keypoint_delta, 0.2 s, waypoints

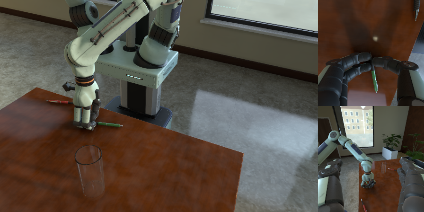R -451 193 801, 83 9 -55, -55 9 -83, 152, tips 0 -92 177, 15 90 178, -15 90 178. L -214 602 687, 0 100 0, 21 0 98, 3, tips 0 15 158, 15 -10 160, -15 -10 160. Camera 604, 4 59 80, 100 -6 0

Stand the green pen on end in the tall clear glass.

R500500500 L502482501496501493498501502t500498499i500501499m500502499
